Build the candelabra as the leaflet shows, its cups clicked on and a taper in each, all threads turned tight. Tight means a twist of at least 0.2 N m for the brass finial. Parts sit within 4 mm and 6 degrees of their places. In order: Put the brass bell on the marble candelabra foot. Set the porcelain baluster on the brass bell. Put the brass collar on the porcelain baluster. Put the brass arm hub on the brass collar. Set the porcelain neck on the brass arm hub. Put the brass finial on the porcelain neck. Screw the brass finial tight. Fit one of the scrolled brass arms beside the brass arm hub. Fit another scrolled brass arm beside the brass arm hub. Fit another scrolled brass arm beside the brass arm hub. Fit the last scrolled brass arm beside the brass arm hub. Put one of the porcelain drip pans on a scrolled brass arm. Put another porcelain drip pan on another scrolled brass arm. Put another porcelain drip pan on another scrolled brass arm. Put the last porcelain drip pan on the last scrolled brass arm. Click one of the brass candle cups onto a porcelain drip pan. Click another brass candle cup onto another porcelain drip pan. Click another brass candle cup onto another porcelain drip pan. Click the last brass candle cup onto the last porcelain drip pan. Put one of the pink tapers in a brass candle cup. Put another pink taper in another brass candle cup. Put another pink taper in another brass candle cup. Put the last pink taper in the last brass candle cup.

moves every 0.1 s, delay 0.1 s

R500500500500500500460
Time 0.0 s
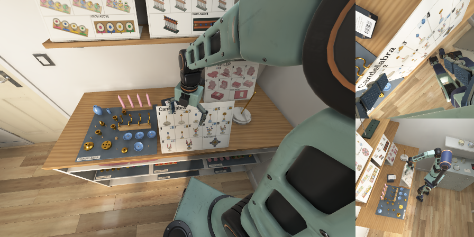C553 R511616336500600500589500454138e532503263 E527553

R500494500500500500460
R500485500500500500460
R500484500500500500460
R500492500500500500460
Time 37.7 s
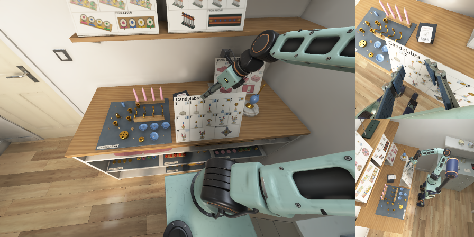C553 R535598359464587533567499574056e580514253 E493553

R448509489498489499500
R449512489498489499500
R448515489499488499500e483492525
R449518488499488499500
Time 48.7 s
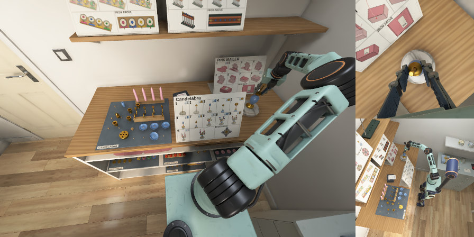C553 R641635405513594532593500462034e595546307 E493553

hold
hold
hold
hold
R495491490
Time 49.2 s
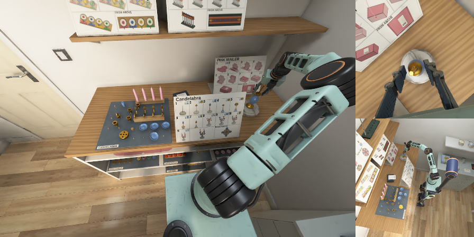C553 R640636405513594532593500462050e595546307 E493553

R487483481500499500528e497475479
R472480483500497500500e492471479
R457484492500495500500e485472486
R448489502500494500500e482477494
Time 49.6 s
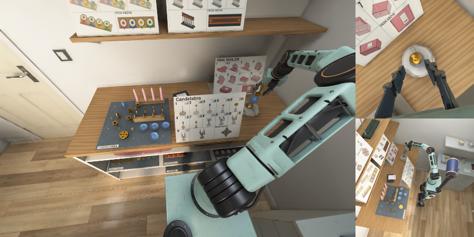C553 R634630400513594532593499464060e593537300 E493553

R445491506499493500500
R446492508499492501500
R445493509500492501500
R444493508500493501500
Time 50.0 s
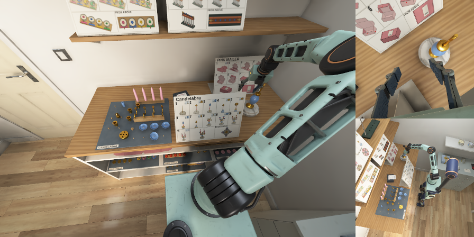C553 R611626401510594533597499474078e585528299 E493553

R445493507499493501500
R444493507499492501500e485491504
R445493506500492500500e486492503
R445493504500492500500
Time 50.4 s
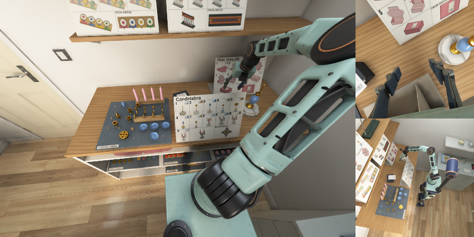C553 R587623405506594534599499485078e576522300 E493553

R444494503500493501500
R444495501500493501500
R443496499500492500500
R445496498500492500500
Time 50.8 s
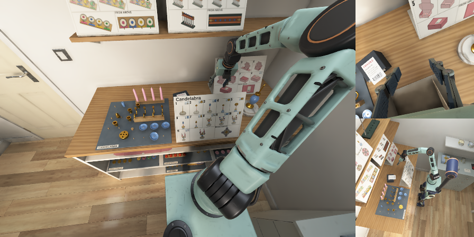C553 R562620406502594534600499496078e568518302 E493553

R445497497500492501500e486496504
R445497495499493501500e487497504
R446498493499493500500e484496504
R445498491500492500500e483496503
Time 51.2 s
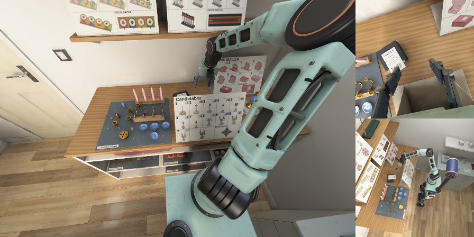C553 R537619405498594534600499507078e560516304 E493553

R445499490500492501500e484496503
R446499489500493501500e483497504
R446501487500493501500e483498504
R447502485500492500500e483499505
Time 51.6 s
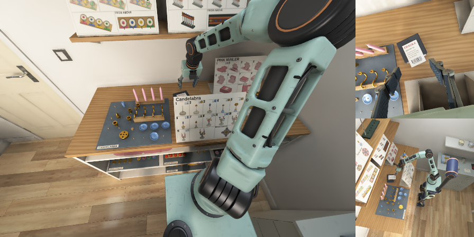C553 R513618400494594534598499519078e552514306 E493553

R446504484500492500500
R447507482500493501500
R449508481500493501500
R449510479500492501500
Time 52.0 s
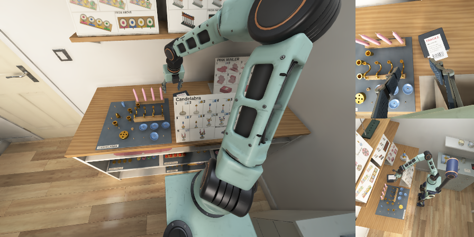C553 R490620393490594533596499530078e544514308 E493553

R450513477499492500500
R452516476499492500500e481506511
R454517475500492501500e482506510
R455518473500492501500e479506509
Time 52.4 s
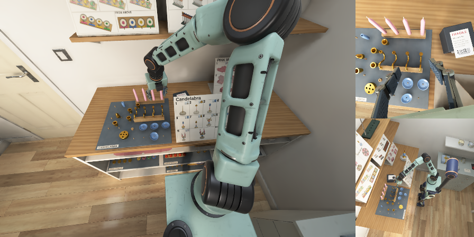C553 R468625384487594531591499541078e534515312 E493553

R457521472500492500500e476507508
R458524471500492500500e474508508
R461525470500493501500
R462525469500493501500
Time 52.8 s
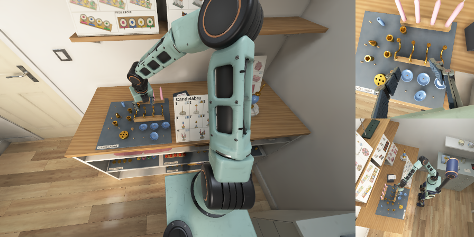C553 R449635372483594529586499552078e523519316 E493553

R462527468500492500500
R463527469500492500500
R463528468500493501500
R463527469500493501500e468517504
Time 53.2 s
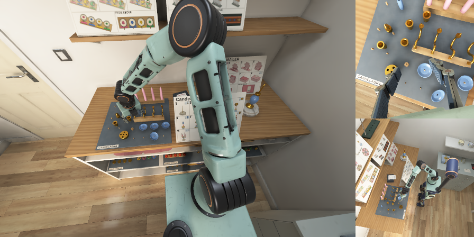C553 R432647358480594527579500561078e509523318 E493553

R464526470500493500500
R471521475500494500500
R479515481500496501500
R489508490500498501500
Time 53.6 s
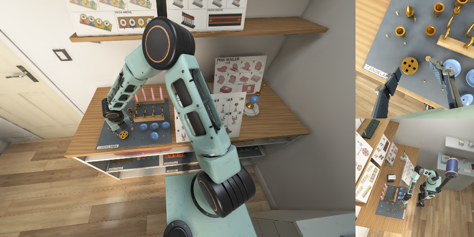C553 R417658346477594525573499568078e496531319 E493553

hold
hold
hold
R499509502
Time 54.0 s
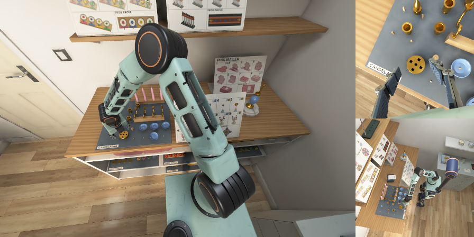C553 R414660343476594524572500570078e492532319 E493553

R498519503
R498522504
R498518504
R498515502
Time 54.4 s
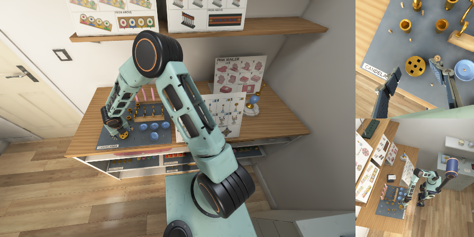C553 R414666344476594524572500570078e489536320 E493553

R498513502
R498507501
hold
hold
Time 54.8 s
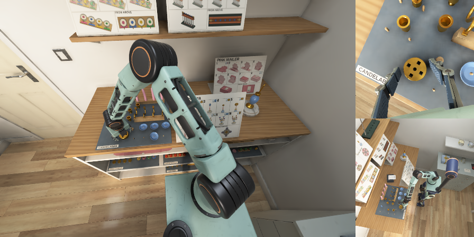C553 R413672345476594524572500570078e486539321 E493553

R500500500500500500468
R500500501
hold
hold
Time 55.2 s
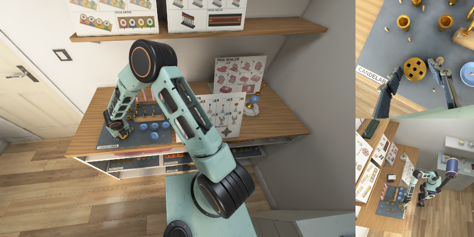C553 R413672345476594524572500570065e486539321 E493553

hold
hold
hold
hold
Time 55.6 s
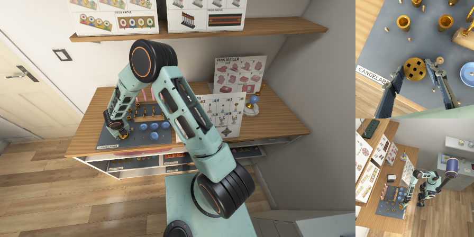C553 R413672345476594524572500570057e486539321 E493553

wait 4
R500492501
R501482501
R507469501499501500500e521483500
R517460501499503499500e528476497
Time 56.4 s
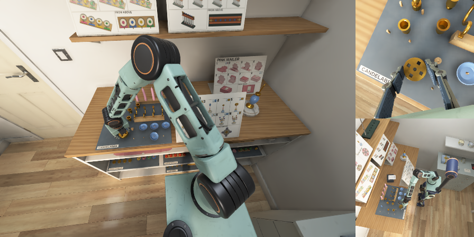C553 R414667345476594524572500570057e488537321 E493553

R529458502499506499500e533471492
R537460502498508499500
R541462502497509498500
R541461503497509497500
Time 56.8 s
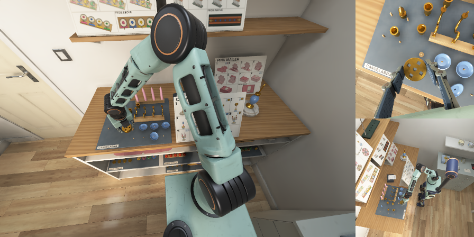C553 R427649346480595524578501562057e502525317 E493553

R541461502497509497500
R541461502497509498500
R542461503498509498500
R542462504498509498500
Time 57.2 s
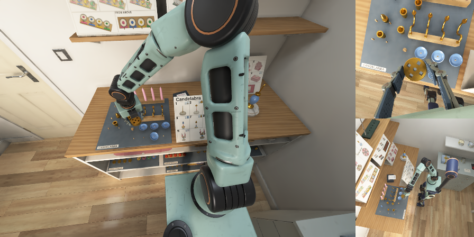C553 R445633347486596522586501551057e518514308 E493553

R543464505497509498500e529483469
R546466506497509498500
R548468508497509499500
R547470509498509499500
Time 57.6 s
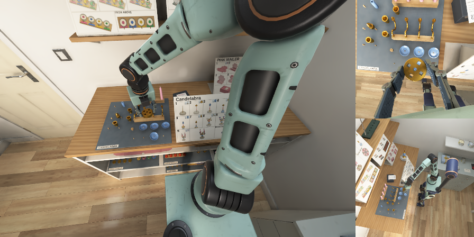C553 R464618349491598520592501539057e530505293 E493553

R548473511498510498500
R549475513498510498500
R551478515498510499500
R551480516499510499500
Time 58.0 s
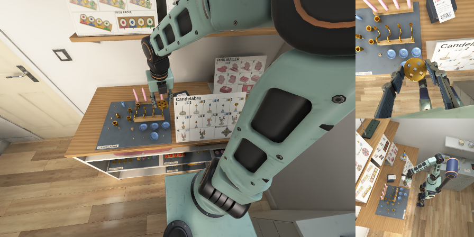C553 R485606354494598518597501526057e531500276 E493553

R552483518499510499500
R552487519499509499500
R552490521500509499500
R551492521500509499500
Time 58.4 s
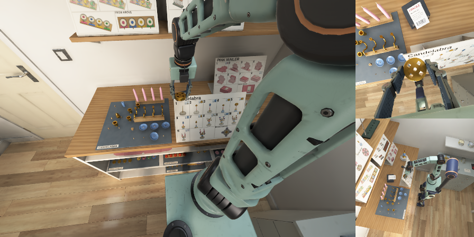C553 R507600362497599517599501512057e530500271 E493553

R552494522500509499500
R551497523500509499500e525504518
R551499524500509500500
R551499524501509500500
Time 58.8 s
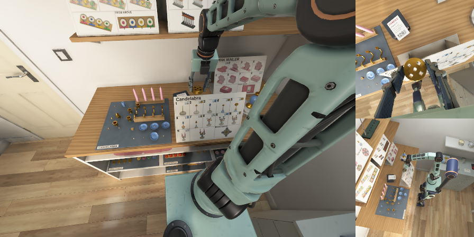C553 R530598371500599516600500498057e539501277 E493553

R551499523501509499500
R551499521501509499500
R551499521502509499500
R552499520502509499500
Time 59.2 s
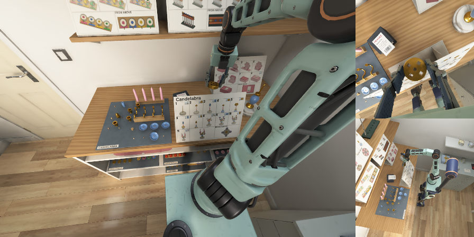C553 R553598381503599517599500484057e550504284 E493553

R551499519502509499500
R551499519503509499500e523512513
R552499518503508499500
R554499517503508499500
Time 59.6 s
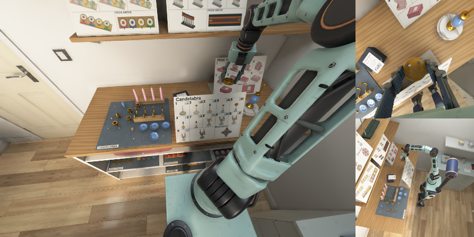C553 R575598390506598519596500471057e559509291 E493553

R553499516503509499500
R552499516503509498500
R553498515504509498500
R552499514504509498500
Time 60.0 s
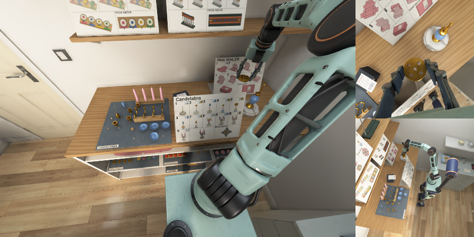C553 R599599397509597521591500459057e569516297 E493553

R554498513504509497500e520519512
R555499513504508497500
R554499512504508497500
R551499511504508497500
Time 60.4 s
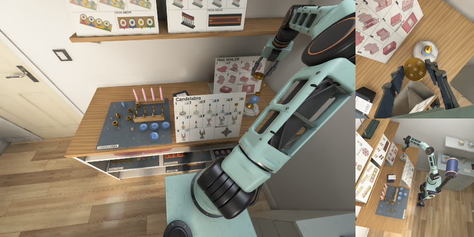C553 R623599403515596524585500447057e577525304 E493553

R542498510504507497500
R531498508503506498500
R516498504
R504498502
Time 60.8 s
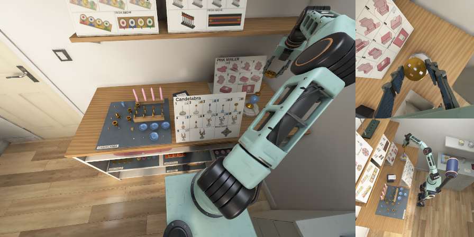C553 R640599406520594527579500439057e583535310 E493553

hold
hold
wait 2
R499498499
hold
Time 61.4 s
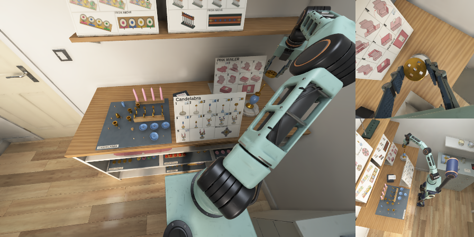C553 R640599407521594527579500439057e583536311 E493553

hold
hold
R500509499
R500520498
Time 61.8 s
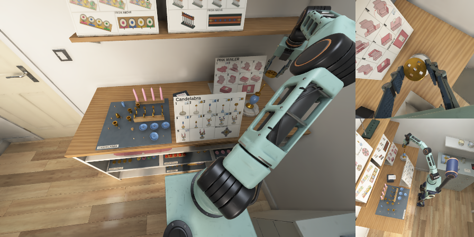C553 R640599407521594527579500439057e583536311 E493553

R501527497
R501525497501500500500
R500519498
R500512499
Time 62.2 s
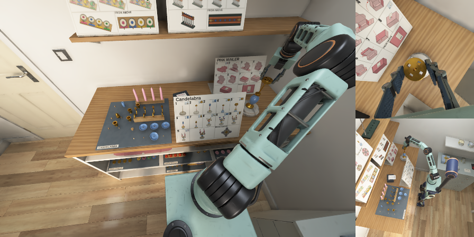C553 R640610405521594527579500439057e584536309 E493553

R500508499
R500507499
hold
R499500500
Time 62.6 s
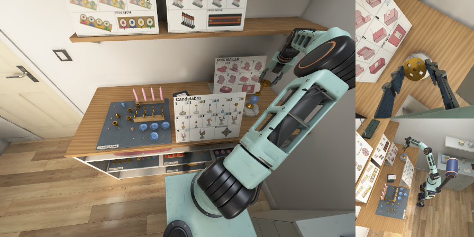C553 R641614405521594528579500439057e585536309 E493553

hold
hold
R500514500
R500530500e507509501
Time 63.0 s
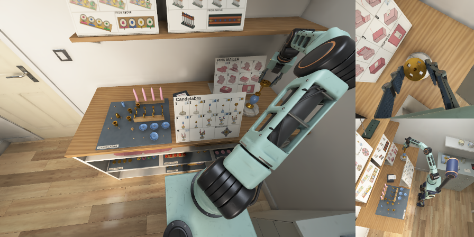C553 R641615405521594528579500439057e585536309 E493553

R500537500
R500533500
R499521500
R499511500500500500515
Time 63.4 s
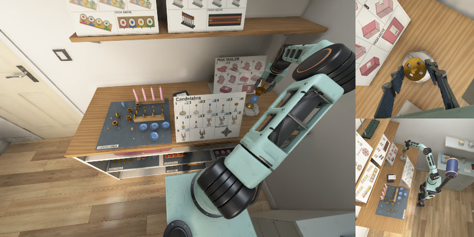C553 R641630405521594528579500439057e588540310 E493553

R499503500
hold
hold
hold
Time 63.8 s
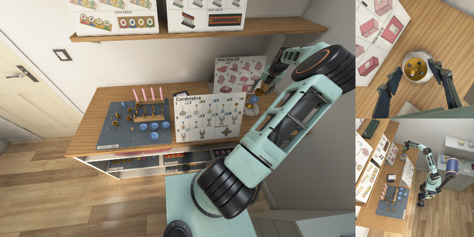C553 R640631405521594528579500439072e588541311 E493553

hold
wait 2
R494491492
R485481484500499500469
R472474483500497499500
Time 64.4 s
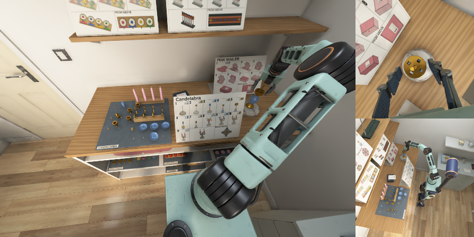C553 R638629403521594528579500439072e587539309 E493553

R461476489500495499500
R452480496501493500500
R447483500501492500500e481476486
R446485501501491500500
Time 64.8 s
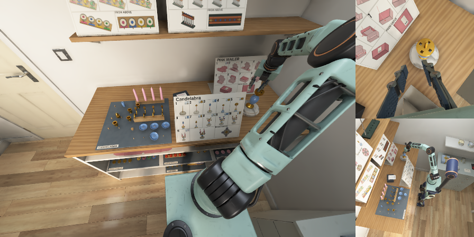C553 R621619399520593531584500446041e579525301 E493553

R446488502501491500500
R445490501501491500500
R445491500501491500500
R445493500501490500500
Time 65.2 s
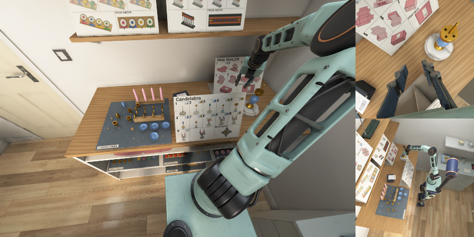C553 R597614400517592535591500458041e569516297 E493553

R444495500501490500500
R446497499501491500500e484491494
R446499499501491500500e485493495
R446501498501491500500e484494497
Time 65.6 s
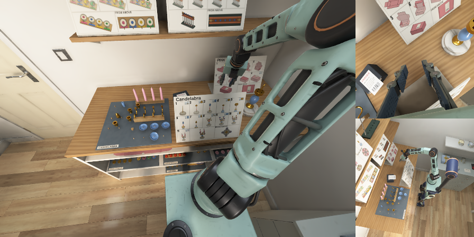C553 R573612399512591539596500471041e560511293 E493553

R445503498501491500500e485494498
R445505498501491500500
R445507497502491500500
R446508497502491501500
